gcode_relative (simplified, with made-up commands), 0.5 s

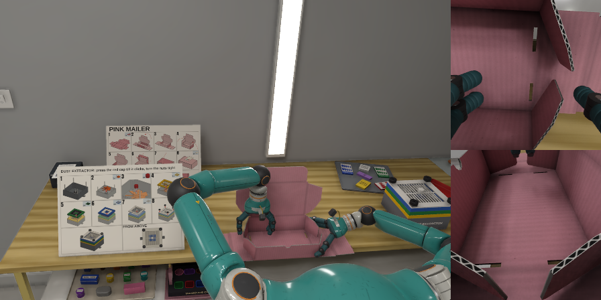R 535 -103 24, 1 92 -39, 100 -1 -1, 126, tips 0 -92 135, 12 87 138, -12 85 140. L 538 99 72, 0 -1 -100, 1 100 -1, 90, tips 0 57 146, 12 -50 147, -12 -50 147. Base. Camera -447 344 944, 87 -11 -48, -11 -99 3

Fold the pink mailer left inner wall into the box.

T1 M100 (thumb) 0.0 10.8 5.4
T1 M100 (index) 0.0 -6.3 2.8
T1 M100 (middle) 0.0 -10.4 4.4
T2 G91 G1 X1.2 Y43.0 Z10.2 A-15.0 B0.1 C-0.1 S57.4
T2 M100 (thumb) 0.0 -13.1 -5.9
T2 M100 (index) 0.0 12.0 -14.1
T2 M100 (middle) 0.0 12.7 -13.9
